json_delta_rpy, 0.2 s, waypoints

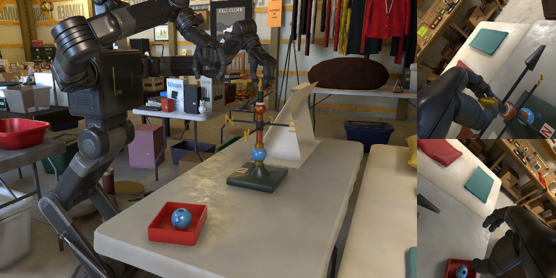R 514 -203 423, 1 -6 -100, 98 -18 2, 60, tips 15 9 124, 24 84 125, 6 85 125, -10 40 66, -22 39 59. L 610 66 364, 0 0 -100, -86 52 0, 15, tips 21 -31 123, 23 -62 124, 5 -60 124, -10 -42 56, -22 -42 51. Base. Camera 870 -1120 510, -35 90 -27, 93 36 -1

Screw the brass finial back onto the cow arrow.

{"right": {"position": {"x": 0.2, "y": 0.2, "z": -0.1}, "rotation": {"roll": 0.1, "pitch": 0.0, "yaw": 0.0}, "thumb": {"thumb_x": 0.1, "thumb_y": 0.1, "thumb_z": 0.0}, "index": {"index_x": 0.0, "index_y": 0.2, "index_z": 0.0}, "middle": {"middle_x": 0.0, "middle_y": 0.1, "middle_z": 0.0}, "ring": {"ring_x": 0.0, "ring_y": -0.1, "ring_z": 0.0}, "little": {"little_x": 0.2, "little_y": -0.1, "little_z": -0.6}}, "left": {"position": {"x": 0.6, "y": -1.1, "z": 0.6}, "rotation": {"roll": -0.2, "pitch": -0.1, "yaw": -3.0}, "grip": 0.01, "thumb": {"thumb_x": -9.0, "thumb_y": -30.0, "thumb_z": -13.0}, "index": {"index_x": -1.4, "index_y": 14.3, "index_z": -5.4}, "middle": {"middle_x": 0.2, "middle_y": 10.5, "middle_z": -5.1}, "ring": {"ring_x": -1.0, "ring_y": -0.9, "ring_z": 0.1}, "little": {"little_x": 0.4, "little_y": 0.4, "little_z": 0.3}}, "base": {"forward": -0.1, "left": 0.0, "turn_left": 0.0}}
